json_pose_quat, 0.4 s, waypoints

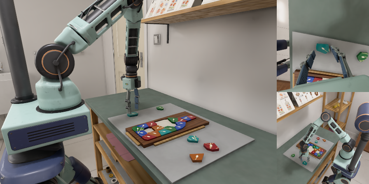R 415 231 57, 0 0 -100, 89 45 0, 66. Base. Camera -7 -606 419, 46 84 -27, 87 -49 -3
{"arm": {"position": [0.415, 0.231, 0.057], "rotation": [0.002, 0.525, 0.851, 0.001], "gripper": 0.066}, "base": [0.000, 0.000, 0.000]}

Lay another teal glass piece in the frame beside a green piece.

{"arm": {"position": [0.416, 0.231, 0.037], "rotation": [0.001, 0.528, 0.849, 0.001]}}
